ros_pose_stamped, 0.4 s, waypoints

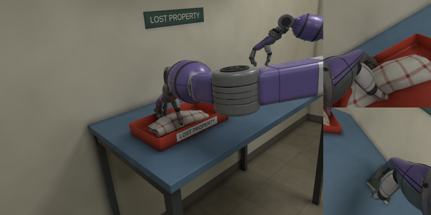R 615 -249 141, 0 0 -100, 86 51 0, 38, tips 15 20 124, 21 73 125, 4 73 125, -12 73 122. L 616 357 34, 0 -14 -99, -100 1 0, 85, tips 15 3 124, 21 -97 125, 4 -96 125, -13 -96 121. Base. Camera -60 854 381, 78 -52 -33, -59 -80 -12
right_pose: {position: {x: 0.6150, y: -0.2492, z: 0.1412}, orientation: {x: -0.497, y: -0.868, z: 0.000, w: 0.001}}
right_gripper: {position: 0.0376}
right_thumb: {thumb_x: 0.0151, thumb_y: 0.0205, thumb_z: 0.1243}
right_index: {index_x: 0.0210, index_y: 0.0729, index_z: 0.1254}
right_middle: {middle_x: 0.0041, middle_y: 0.0733, middle_z: 0.1253}
right_ring: {ring_x: -0.0124, ring_y: 0.0735, ring_z: 0.1218}
left_pose: {position: {x: 0.6157, y: 0.3572, z: 0.0344}, orientation: {x: 0.703, y: -0.707, z: 0.052, w: 0.050}}
left_gripper: {position: 0.0848}
left_thumb: {thumb_x: 0.0150, thumb_y: 0.0031, thumb_z: 0.1243}
left_index: {index_x: 0.0212, index_y: -0.0970, index_z: 0.1254}
left_middle: {middle_x: 0.0036, middle_y: -0.0965, middle_z: 0.1253}
left_ring: {ring_x: -0.0129, ring_y: -0.0964, ring_z: 0.1213}
base: {forward: 0.0000, left: 0.0000, turn_left: 0.000}

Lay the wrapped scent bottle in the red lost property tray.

right_pose: {position: {x: 0.6151, y: -0.2491, z: 0.1412}, orientation: {x: -0.497, y: -0.868, z: 0.000, w: 0.001}}
right_gripper: {position: 0.0378}
right_thumb: {thumb_x: 0.0152, thumb_y: 0.0205, thumb_z: 0.1243}
right_index: {index_x: 0.0210, index_y: 0.0728, index_z: 0.1254}
right_middle: {middle_x: 0.0042, middle_y: 0.0727, middle_z: 0.1253}
right_ring: {ring_x: -0.0123, ring_y: 0.0733, ring_z: 0.1218}
left_pose: {position: {x: 0.6157, y: 0.3571, z: 0.0514}, orientation: {x: 0.703, y: -0.707, z: 0.052, w: 0.050}}
left_gripper: {position: 0.0845}
left_thumb: {thumb_x: 0.0148, thumb_y: 0.0031, thumb_z: 0.1246}
left_index: {index_x: 0.0211, index_y: -0.0969, index_z: 0.1255}
left_middle: {middle_x: 0.0046, middle_y: -0.0965, middle_z: 0.1253}
left_ring: {ring_x: -0.0129, ring_y: -0.0967, ring_z: 0.1212}
base: {forward: 0.0001, left: 0.0002, turn_left: 0.000}
